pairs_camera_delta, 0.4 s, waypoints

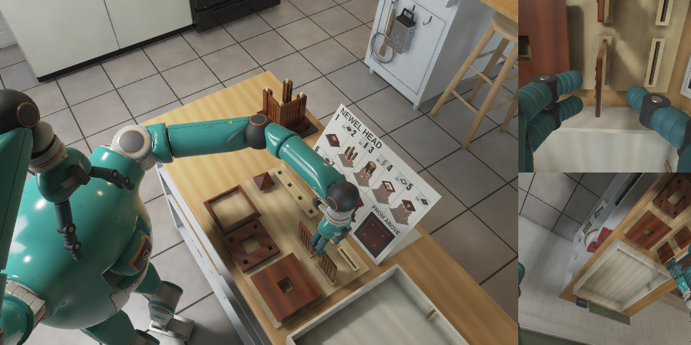R -276 75 729, 25 65 72, 34 -76 56, 126, tips 0 -75 146, 12 74 147, -12 74 147. L 190 195 1128, 0 60 80, 86 -41 31, 34, tips 0 26 146, 12 -25 146, -12 -25 147. Base. Camera 1194, 0 -60 -80

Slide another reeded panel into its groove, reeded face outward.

R: position x=+0 y=+0 z=+0 | L: position x=+4 y=+24 z=+4 rotation rx=+0.1 ry=+0.5 rz=-0.5 thumb thumb_x=+0 thumb_y=+0 thumb_z=+0 index index_x=+0 index_y=+0 index_z=+0 middle middle_x=+0 middle_y=+0 middle_z=+0 | base forward=+0 left=+0 turn_left=+0.0
